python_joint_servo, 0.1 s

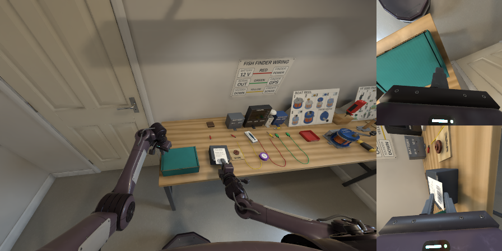R joints 4 48 -64 95 47 -27 -41, 498 -264 83, 90 -10 -42, -42 4 -91, 24. L joints 33 -4 -9 60 -46 -91 26, 588 93 119, 5 2 -100, 49 87 5, 0. Torso joints 889. Base. Camera 137 -11 784, 71 -8 -70, -12 -99 0
right.servo_j([0.073, 0.840, -1.110, 1.663, 0.812, -0.470, -0.716])
right.gripper.move(0.024)
left.servo_j([0.577, -0.075, -0.154, 1.050, -0.795, -1.586, 0.456])
left.gripper.move(0.000)
torso.move(0.889)
base.move(0.000, 0.000, 0.000)

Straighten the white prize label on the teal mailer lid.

right.gripper.move(0.003)
left.servo_j([0.578, -0.075, -0.155, 1.048, -0.794, -1.586, 0.456])
